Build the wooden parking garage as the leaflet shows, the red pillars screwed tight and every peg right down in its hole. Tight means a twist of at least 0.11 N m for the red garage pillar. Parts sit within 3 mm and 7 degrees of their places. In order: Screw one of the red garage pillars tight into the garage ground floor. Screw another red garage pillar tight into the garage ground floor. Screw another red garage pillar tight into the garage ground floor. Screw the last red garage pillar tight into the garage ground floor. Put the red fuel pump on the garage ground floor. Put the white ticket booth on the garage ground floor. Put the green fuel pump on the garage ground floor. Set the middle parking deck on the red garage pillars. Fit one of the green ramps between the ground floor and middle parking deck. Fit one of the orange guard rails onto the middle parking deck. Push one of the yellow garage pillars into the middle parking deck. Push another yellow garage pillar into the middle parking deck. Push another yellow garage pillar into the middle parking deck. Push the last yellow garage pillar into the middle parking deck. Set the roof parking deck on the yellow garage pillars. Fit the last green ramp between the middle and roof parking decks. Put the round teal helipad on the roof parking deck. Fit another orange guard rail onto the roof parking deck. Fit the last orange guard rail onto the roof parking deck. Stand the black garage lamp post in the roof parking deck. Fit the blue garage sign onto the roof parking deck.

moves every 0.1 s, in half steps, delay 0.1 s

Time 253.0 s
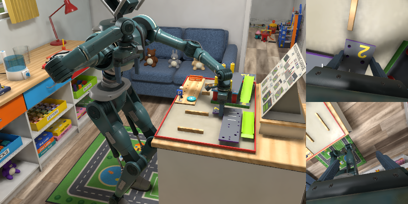C527 R471614530500600500441500419110e411589496 L588693588499600500531500595074e554622653

L500462500
L502436499
L499420498
L500408500
L500408500
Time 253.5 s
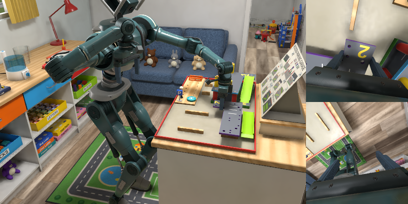C527 R471614530500600500441500419110e411589496 L588679588499600500531500595074e557614656

L499408498
L497408503499496498500
L487418513499482498500
L480432522498466501500
L472456529498456501500
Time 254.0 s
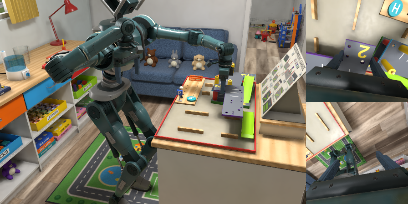C527 R471614530500600500441500419110e411589496 L586656590500600500522500597074e560605661

L469478531498452501500
L469494531498450501500e502516540
L470500530498450501500
L471502527498450501500
L474500525500450500500
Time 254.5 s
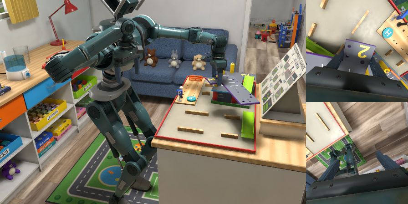C527 R471614530500600500441500419110e411589496 L579652597500600500482500598074e560607669

L477500522500450500500
L480500519500450500500
L483502517497450500500
L485500513497450500500
L488500510500450500500
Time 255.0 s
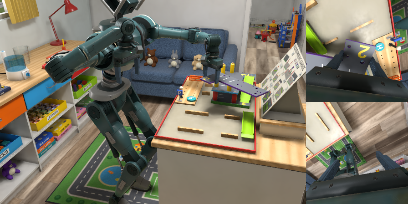C527 R471614530500600500441500419110e411589496 L573652603500600500439500580074e560609676

L490500506500450500500
L494500505499450498500
L498500507499450498500
L502500509499450498500
L505500506500450500500
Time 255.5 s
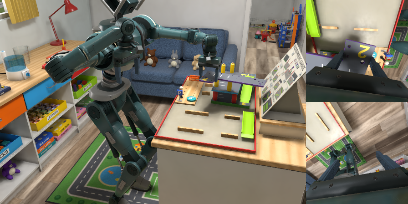C527 R471614530500600500441500419110e411589496 L571652605500600499410500543074e560610679

L509500505500452500500
L514500504502452499500
L519500505500450497500
L522500505500450497500
L525500508499450498500
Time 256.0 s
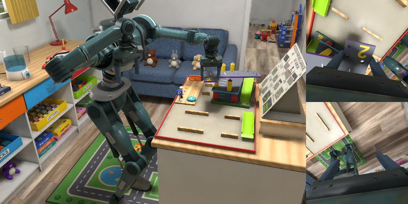C527 R471614530500600500441500419110e411589496 L574652607500600499400500498074e559611679

L529500510500450500500
L532500513502450499500
L536500515502450499500
L538500518502450499500
L541500518502450499500
